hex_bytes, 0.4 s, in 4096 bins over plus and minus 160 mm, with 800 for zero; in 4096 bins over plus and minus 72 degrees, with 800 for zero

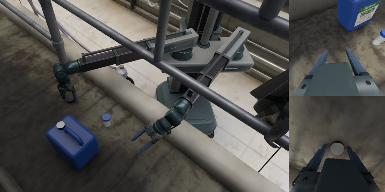R -386 1086 805, 1 100 -1, -96 1 27, 70. L 16 1004 475, -69 66 -30, -40 -1 92, 62. Camera 1102, 4 79 61, 100 -6 0

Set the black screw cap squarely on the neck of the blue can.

8028037FF8027F97FF77F8008018008008008003A6
